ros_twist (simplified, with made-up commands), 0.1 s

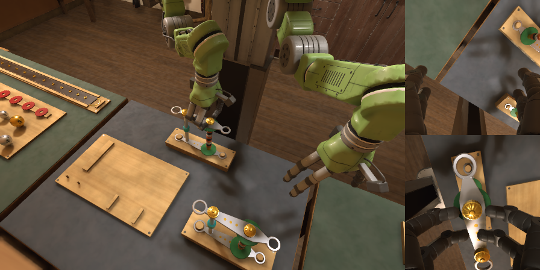R 332 53 1030, 0 0 -100, 99 -17 0, 32, tips 18 -24 131, 18 24 131, -18 14 130, -18 -13 130. L 422 395 1081, 0 0 -100, 59 -81 0, 126, tips 18 74 147, 18 -74 147, -18 -74 147, -18 74 147. Base. Camera 768 258 1540, -57 -28 -77, -45 89 1

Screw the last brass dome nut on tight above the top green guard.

right_twist: {linear: {x: 0.000, y: 0.000, z: 0.000}, angular: {x: 0.00, y: 0.00, z: 0.00}}
right_gripper: {position: 0.035}
right_thumb: {thumb_x: 0.010, thumb_y: 0.015, thumb_z: 0.000}
right_index: {index_x: 0.000, index_y: -0.014, index_z: -0.001}
right_middle: {middle_x: 0.000, middle_y: 0.000, middle_z: 0.000}
right_ring: {ring_x: 0.000, ring_y: 0.000, ring_z: 0.000}
left_twist: {linear: {x: 0.000, y: 0.000, z: 0.000}, angular: {x: 0.00, y: 0.00, z: 0.00}}
left_gripper: {position: 0.126}
left_thumb: {thumb_x: 0.000, thumb_y: 0.000, thumb_z: 0.000}
left_index: {index_x: 0.000, index_y: 0.000, index_z: 0.000}
left_middle: {middle_x: 0.000, middle_y: 0.000, middle_z: 0.000}
left_ring: {ring_x: 0.000, ring_y: 0.000, ring_z: 0.000}
cmd_vel: {linear: {x: 0.000, y: 0.000}, angular: {z: 0.00}}
